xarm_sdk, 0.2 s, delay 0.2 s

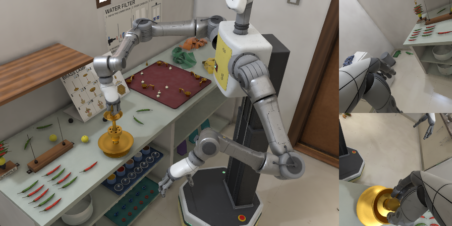R 659 14 273, 14 -32 -94, -34 87 -35, 35, tips 14 25 134, 26 76 136, 7 76 135, -11 44 71. L 421 501 223, 0 0 -100, -99 -17 0, 104, tips 9 10 133, 25 -112 135, 7 -113 135, -11 -113 131. Base. Camera 601 1301 1189, -14 -79 -60, -99 16 2
right.set_servo_cartesian([658.7, 14.4, 273.4, -159.8, 0.7, -158.5])
right.set_gripper_position(283)
right.move_thumb(14.4, 25.1, 134.4)
right.move_index(25.9, 75.7, 135.5)
right.move_middle(7.0, 75.9, 135.4)
right.move_ring(-10.8, 43.7, 71.4)
left.set_servo_cartesian([421.2, 500.6, 223.2, 180.0, 0.0, -80.2])
left.set_gripper_position(850)
left.move_thumb(8.8, 10.0, 133.1)
left.move_index(24.9, -112.4, 134.9)
left.move_middle(6.5, -112.6, 135.3)
left.move_ring(-11.4, -113.3, 131.3)
base.move(0.0, 0.0, 0.0)

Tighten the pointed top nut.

right.set_servo_cartesian([657.3, 13.6, 274.1, -159.6, 0.1, -106.2])
right.set_gripper_position(282)
right.move_thumb(14.2, 25.2, 134.4)
right.move_index(25.9, 75.7, 135.6)
right.move_ring(-10.7, 43.6, 70.8)
left.set_servo_cartesian([421.1, 500.5, 223.5, 180.0, 0.0, -80.2])
base.move(0.1, 0.0, 0.0)
